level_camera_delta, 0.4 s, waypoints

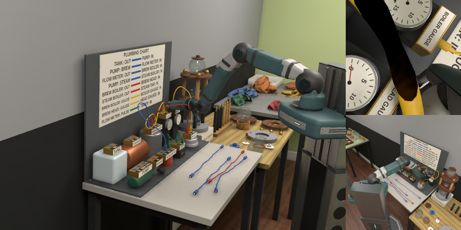R 32 576 2230, -22 17 96, -97 -3 -22, 0, tips 17 36 105, 19 57 108, 7 45 63. Base. Camera 777, 2 27 96, 100 -6 0

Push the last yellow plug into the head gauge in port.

R499498500500500500503t500496500i500503500m500500500 B500500500
